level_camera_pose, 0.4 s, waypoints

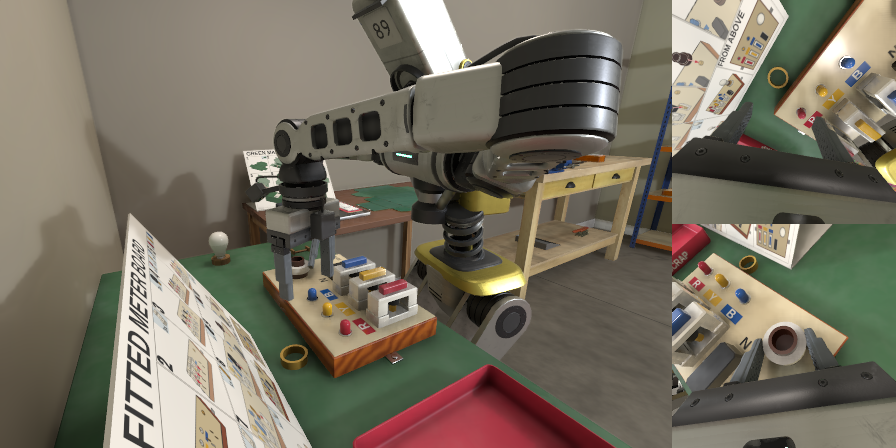R -96 312 714, -13 69 -71, -98 0 18, 56. L -47 232 463, 0 100 0, 61 0 79, 84. Base. Camera 1183, 0 29 96, 100 2 0
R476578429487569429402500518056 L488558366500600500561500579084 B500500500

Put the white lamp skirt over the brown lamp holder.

R476581429487569429402500518046
